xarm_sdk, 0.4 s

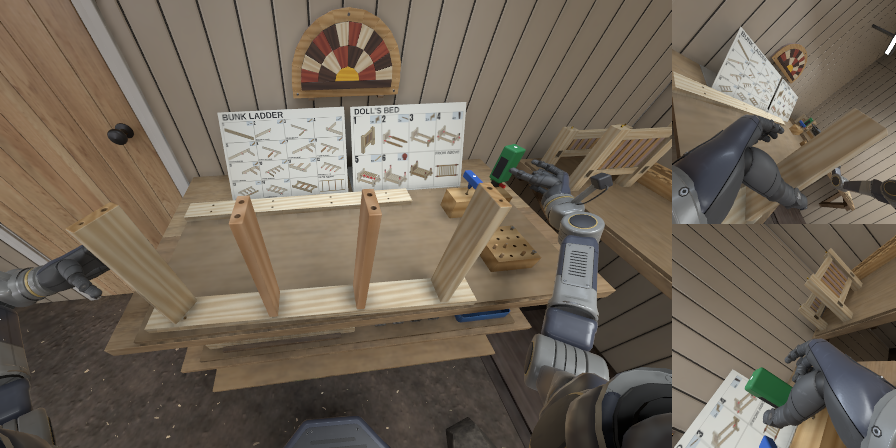R 672 -579 1022, 92 40 0, 40 -92 0, 55, tips 15 0 124, 15 95 125, 6 44 74, -10 40 66, -21 39 59. L 417 388 1006, -32 -95 0, -95 32 -5, 96, tips 15 10 123, 21 -104 125, 4 -103 125, -12 -104 122, -28 -103 103. Base. Head -4 45. Camera 114 -6 1394, 70 -5 -71, -7 -100 0
right.set_servo_cartesian([671.8, -579.0, 1022.4, 139.8, -89.7, 63.5])
right.set_gripper_position(483)
right.move_thumb(15.1, -0.5, 124.5)
right.move_index(14.8, 94.5, 125.5)
right.move_middle(6.1, 43.6, 74.2)
right.move_ring(-9.5, 40.0, 66.2)
right.move_little(-21.2, 39.0, 59.3)
left.set_servo_cartesian([416.7, 387.7, 1005.6, -86.5, -86.9, 157.9])
left.set_gripper_position(850)
left.move_thumb(14.6, 9.7, 123.4)
left.move_index(20.7, -103.6, 124.8)
left.move_middle(3.9, -103.1, 125.1)
left.move_ring(-12.3, -103.7, 122.0)
left.move_little(-28.3, -102.7, 103.2)
base.move(0.0, 0.0, 0.0)
head.move(-4.0, 44.9)

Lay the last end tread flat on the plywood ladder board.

right.set_servo_cartesian([671.9, -579.0, 1022.5, 136.3, -89.7, 67.0])
right.set_gripper_position(850)
right.move_thumb(15.0, -12.6, 123.6)
right.move_index(21.5, 106.0, 124.5)
right.move_middle(3.9, 102.3, 126.0)
right.move_ring(-14.0, 93.9, 123.0)
right.move_little(-27.9, 78.9, 109.5)
left.set_servo_cartesian([416.8, 387.5, 1005.6, -86.9, -86.9, 158.4])
left.move_thumb(15.0, 10.2, 123.8)
left.move_index(20.8, -103.6, 124.8)
left.move_middle(3.9, -103.1, 124.9)
left.move_ring(-12.2, -103.7, 122.1)
left.move_little(-28.3, -102.8, 103.3)
